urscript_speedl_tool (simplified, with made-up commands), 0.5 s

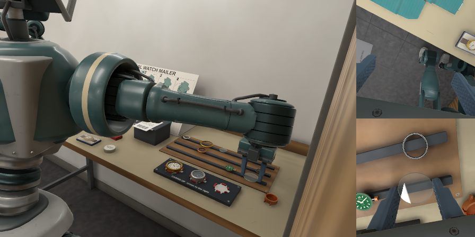R 280 461 691, 0 100 0, 83 0 -56, 48. L -520 262 946, 0 100 0, 95 0 -32, 110. Base. Camera 486, 2 37 93, 100 -7 0

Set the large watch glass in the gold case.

right: speedl(in_tool([-0.013, -0.026, -0.039, 0.00, 0.00, 0.00]), a=5)
right: rq_move(153)
left: speedl(in_tool([0.000, 0.000, 0.000, 0.00, 0.00, 0.00]), a=5)
left: rq_move(0)
set_base([0.000, 0.000, 0.000])
